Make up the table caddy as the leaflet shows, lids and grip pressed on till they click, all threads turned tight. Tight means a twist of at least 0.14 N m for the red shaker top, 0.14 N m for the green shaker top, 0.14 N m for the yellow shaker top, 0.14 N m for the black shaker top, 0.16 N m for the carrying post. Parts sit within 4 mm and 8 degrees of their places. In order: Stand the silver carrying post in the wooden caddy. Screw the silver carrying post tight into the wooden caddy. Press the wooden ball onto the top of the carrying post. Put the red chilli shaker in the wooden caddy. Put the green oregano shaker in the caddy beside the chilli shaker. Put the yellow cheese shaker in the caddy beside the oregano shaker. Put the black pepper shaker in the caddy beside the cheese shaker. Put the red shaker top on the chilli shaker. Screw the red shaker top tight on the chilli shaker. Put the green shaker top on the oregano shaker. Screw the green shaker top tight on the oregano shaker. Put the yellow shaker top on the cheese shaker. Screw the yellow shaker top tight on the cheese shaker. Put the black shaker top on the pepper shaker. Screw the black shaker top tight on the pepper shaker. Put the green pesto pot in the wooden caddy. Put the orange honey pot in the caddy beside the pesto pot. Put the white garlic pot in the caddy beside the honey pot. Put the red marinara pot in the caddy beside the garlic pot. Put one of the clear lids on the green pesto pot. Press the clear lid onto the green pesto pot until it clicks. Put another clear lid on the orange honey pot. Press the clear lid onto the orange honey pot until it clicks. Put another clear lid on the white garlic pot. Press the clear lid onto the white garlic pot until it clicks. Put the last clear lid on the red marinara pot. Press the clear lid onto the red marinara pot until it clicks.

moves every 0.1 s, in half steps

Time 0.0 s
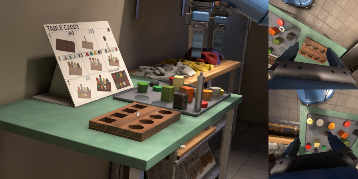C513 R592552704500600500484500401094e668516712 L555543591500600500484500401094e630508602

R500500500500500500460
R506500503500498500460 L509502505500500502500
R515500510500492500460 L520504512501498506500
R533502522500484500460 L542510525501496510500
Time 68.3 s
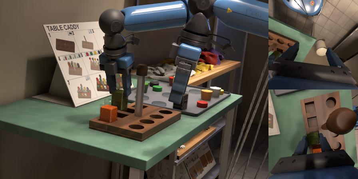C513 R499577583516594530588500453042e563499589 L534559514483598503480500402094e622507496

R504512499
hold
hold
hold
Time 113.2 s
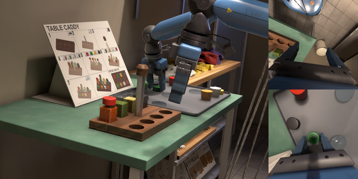C513 R534597699518596522578500438041e577502640 L534559514483598503480500402094e622507496

hold
hold
hold
R500500500500500500493
R500500500500500500504
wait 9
R500484500
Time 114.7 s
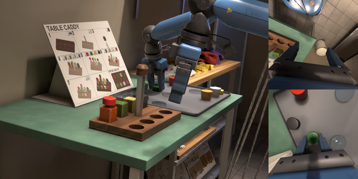C513 R534597699518596522578500438039e577502640 L534559514483598503480500402094e622507496

R499466498
R496446487502500499500
R488430468
R474432437503502497500
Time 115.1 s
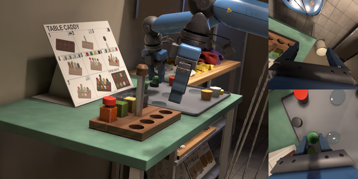C513 R533585695518596523578501438039e582507633 L534559514483598503480499402094e622507496

R461444407505502494500
R456460388506502494500
R452470383506504494500
R450472383505502494500
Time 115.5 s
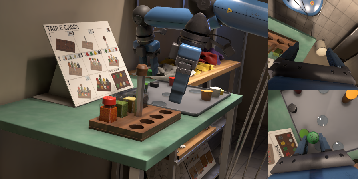C513 R523575673522594528577501436039e582510622 L534559514483598503480500402094e622507496

R450472383503502495500
R452472383503500497500
R450472384501498498500
R449470382501496498500
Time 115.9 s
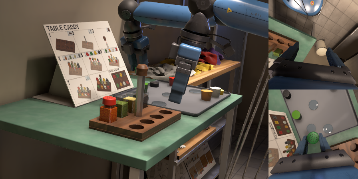C513 R512569647524592530578501437039e577509614 L534559514483598503480499402094e622507496

R447470382499494498500
R448470384496492501500
R448470384493488504500
R454474382492484507500
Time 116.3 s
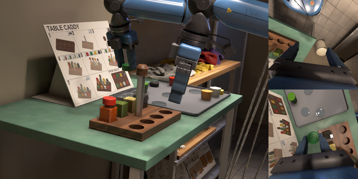C513 R502563624522593531581500441039e568505605 L534559514483598503480500402094e622507496

R461482380490482507500
R477498377489484505500
R496516378493488504500
R512530396496494501500
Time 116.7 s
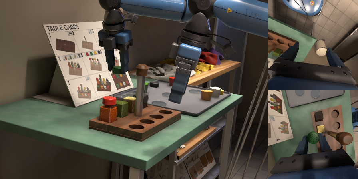C513 R496562594514595527588500452039e566502596 L534559514483598503480500402094e622507496

R522538420
R517536453498500501500
R509530481
R503516497
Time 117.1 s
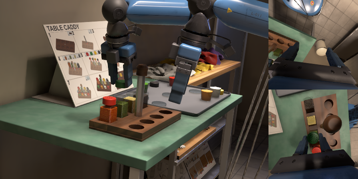C513 R499569582514596526588500453039e566502591 L534559514483598503480500402094e622507496

hold
hold
hold
hold
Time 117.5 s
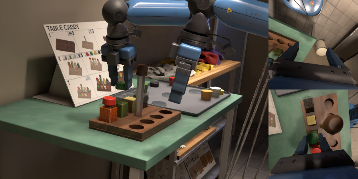C513 R499570582514596526588500453039e567502591 L534559514483598503480500402094e622507496

hold
R500500500
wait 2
R499510498
R501520496
